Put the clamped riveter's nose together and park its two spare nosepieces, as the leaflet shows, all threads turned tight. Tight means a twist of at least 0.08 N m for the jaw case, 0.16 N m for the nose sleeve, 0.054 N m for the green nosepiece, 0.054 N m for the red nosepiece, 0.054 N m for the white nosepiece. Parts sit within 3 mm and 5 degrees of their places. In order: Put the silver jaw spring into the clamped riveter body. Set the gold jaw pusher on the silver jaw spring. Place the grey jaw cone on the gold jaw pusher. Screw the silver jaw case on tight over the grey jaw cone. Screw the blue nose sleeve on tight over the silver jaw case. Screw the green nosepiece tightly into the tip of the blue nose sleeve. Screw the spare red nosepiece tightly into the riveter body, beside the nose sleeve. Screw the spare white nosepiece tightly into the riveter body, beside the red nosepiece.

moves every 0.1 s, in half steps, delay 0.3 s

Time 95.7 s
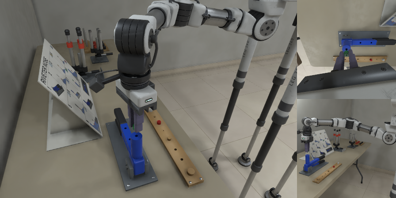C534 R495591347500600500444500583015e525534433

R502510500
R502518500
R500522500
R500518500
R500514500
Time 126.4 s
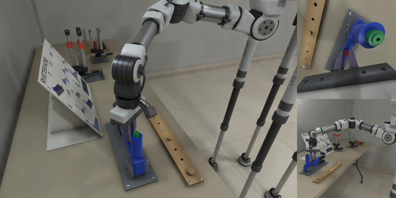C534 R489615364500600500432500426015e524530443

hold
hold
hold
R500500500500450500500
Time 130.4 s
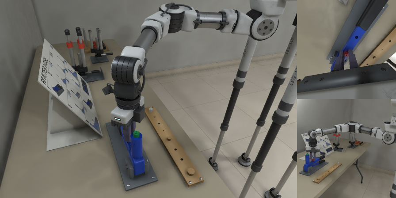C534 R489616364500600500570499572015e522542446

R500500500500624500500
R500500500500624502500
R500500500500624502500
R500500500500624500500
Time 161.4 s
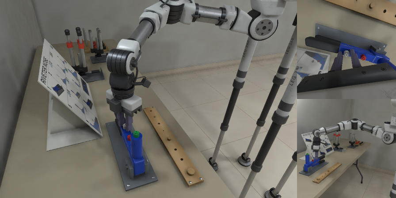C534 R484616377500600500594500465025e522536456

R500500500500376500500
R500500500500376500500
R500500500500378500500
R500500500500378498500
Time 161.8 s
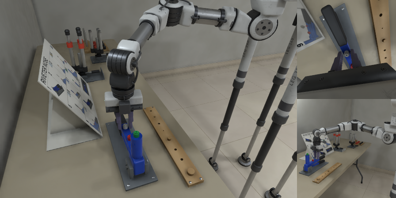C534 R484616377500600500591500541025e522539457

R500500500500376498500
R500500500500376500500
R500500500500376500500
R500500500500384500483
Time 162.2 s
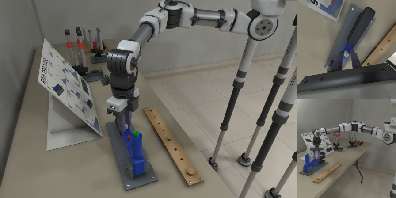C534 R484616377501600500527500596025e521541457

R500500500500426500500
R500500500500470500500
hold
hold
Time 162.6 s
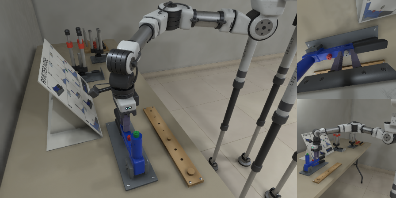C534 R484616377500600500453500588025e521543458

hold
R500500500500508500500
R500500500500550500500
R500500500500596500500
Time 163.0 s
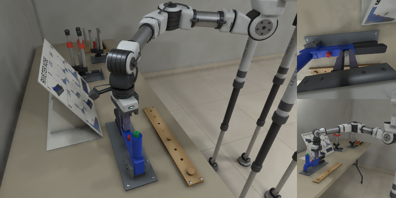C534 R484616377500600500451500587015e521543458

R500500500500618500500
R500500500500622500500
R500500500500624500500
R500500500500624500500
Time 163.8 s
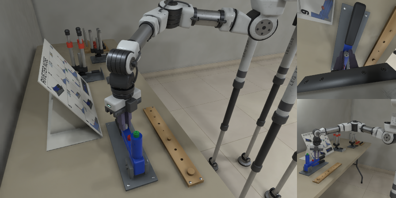C534 R484616377501600500587500550015e521540457

R500502500502624500500
R500502500502624500500
R500502500500624500500
R498502500500624500500
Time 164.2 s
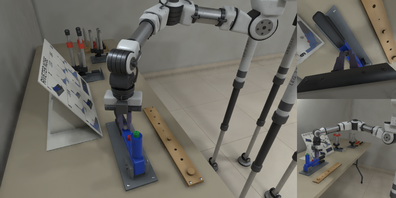C534 R484616377500600500593500464015e522536456

R498500500500624500500
R498500500500624502500
R498500500500624502500
R498500500500624500500
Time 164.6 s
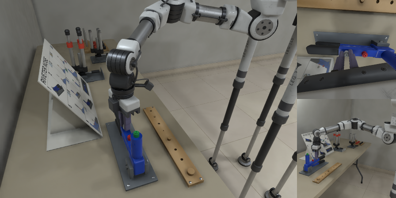C534 R484616377501600500541500409015e522534455

R498502500500624500500
R498502500500624500500
R498502500500624500500
R500502500500616500510
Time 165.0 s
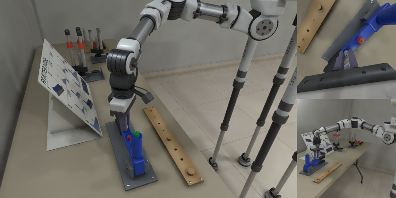C534 R484616377500600500446500416015e523530454

R500500500500574500500
R500500500500528500500
hold
hold
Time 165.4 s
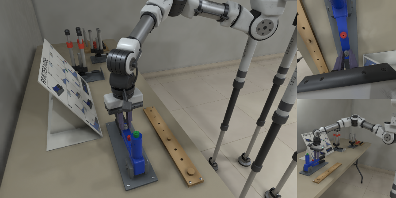C534 R484616377500600500406500467018e524527452

hold
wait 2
R500500502500454500500
R500502502500408500500
R500502500500386500500
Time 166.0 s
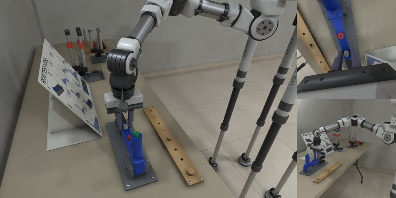C534 R484616377500600500406500467025e524527452

R498500498500384500500
R500498498500384500500
R500500500500384500500
R500500500500384500500
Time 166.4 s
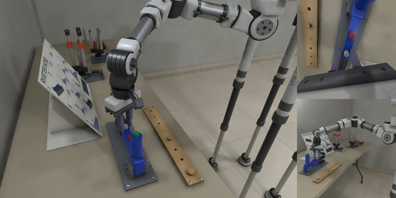C534 R484616377501600500461500408025e523530454

R500500500500382502500
R500500500500382500500
R500502502500384500500
R500500500500384500500
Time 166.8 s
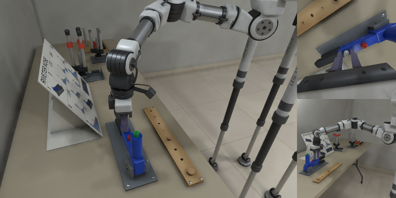C534 R484616377500600500533500406025e522534455

R500500500500384500500
R500500498500384500500
R500502500500384500500
R500500500500384500500
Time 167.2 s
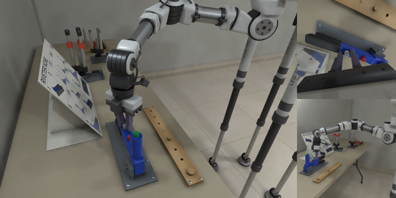C534 R484616377500600500592500461025e522537456

R500498500500384500500
R500500500500382500500
R500500500500382500500
R500500500500384500500
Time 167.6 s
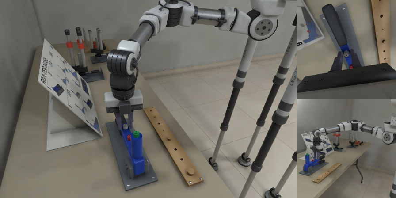C534 R484616377500600500591500542025e521539457

R500500500500384500500
R500502500500384500500
R500500500500384500500
R500500500502384500500
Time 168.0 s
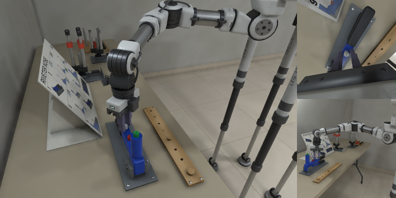C534 R484616377500600500529500596025e521541458

R500500500502390500483
R500500500500430500500
R500500500500472500500
R500500500
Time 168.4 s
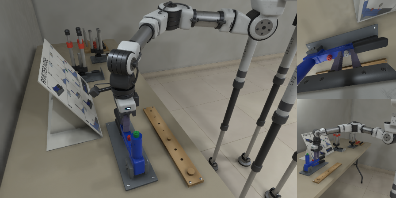C534 R484616377500600500450500587025e521543458

hold
hold
R500500500500508500500
R500500500500546500500
R500500500500590500500
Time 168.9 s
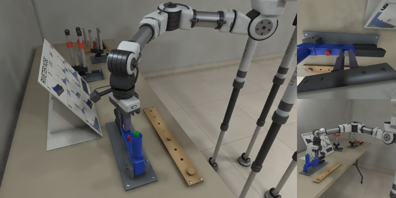C534 R484616377500600500440500580015e521543458

R500500500500612500500
R500500500500616500500
R500500500500616500500
R500500500500616500500
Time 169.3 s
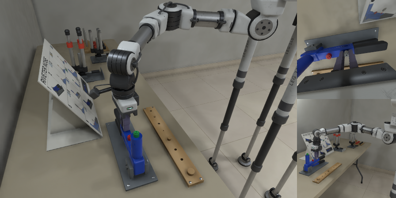C534 R484616377500600500478500598015e521542458

R500500500500616500500
R500500500500618500500
R500500500500618502500
R500500500500616502500e502482498
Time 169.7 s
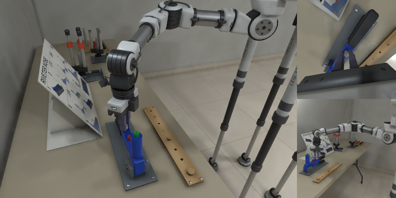C534 R484616377500600500565499576015e521541457

R500500500500616500500
R500500500500616500500
R500500500500616500500
R500500500500616500500
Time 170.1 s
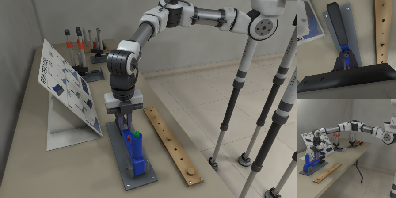C534 R484616377500600500599500512015e522538456

R500500500500618500500
R500500500500618502500
R500500500500616502500
R500500500500616500500
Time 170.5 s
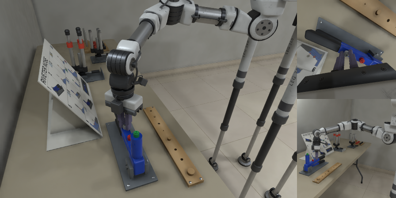C534 R484616377501600500568500427015e522535456

R500500500500616500500
R500500500500616500500
R500500500500616500500
R498500500500618500500
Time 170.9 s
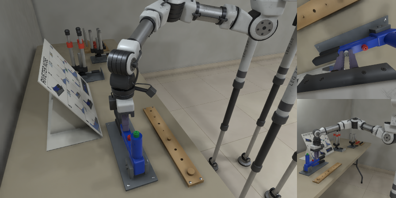C534 R484616377500600500502500400015e522532455

R498500500500618500500
R500500500500610500510
R500500500500570500500
R500500500500528500500
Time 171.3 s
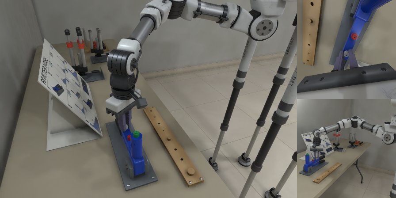C534 R484616377500600500420500440016e523529453

hold
hold
hold
hold
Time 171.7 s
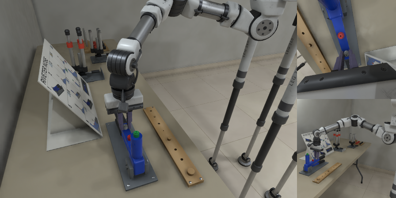C534 R484617377500600500406500467025e524527452

hold
R500482500
R500460500
R502428500
R506404503500500500540
R517392509500500500540e516446525
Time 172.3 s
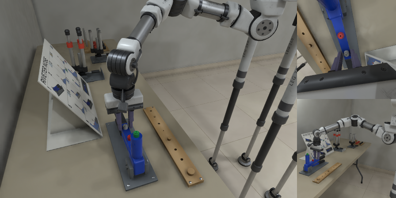C534 R484613377500600500406500467025e524525453

R532394517500500498540e512466542
R550408528500500498540e506490564
R562424534500500498537e504506569
R556450531500500500500e501512557
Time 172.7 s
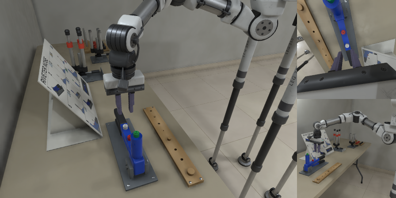C534 R487592379500600500406500467033e527516458

R541472520e502506537
R523492512
R508498503
hold
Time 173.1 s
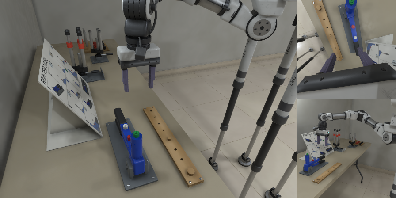C534 R498580384500600500406500467070e528517470

hold
hold
hold
hold
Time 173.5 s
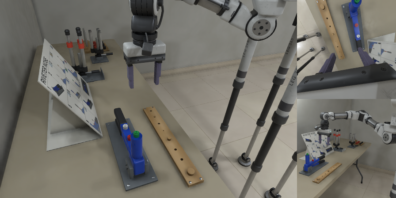C534 R499580385500600500406500467070e528516471

hold
hold
hold
hold
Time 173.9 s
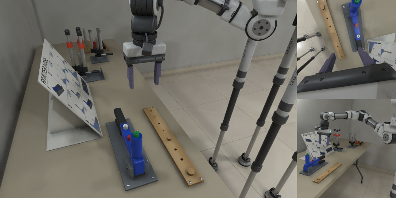C534 R499580385500600500406500467070e528516471

hold
hold
hold
hold
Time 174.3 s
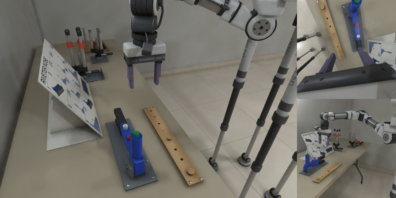C534 R499580385500600500406500467070e528516471

done
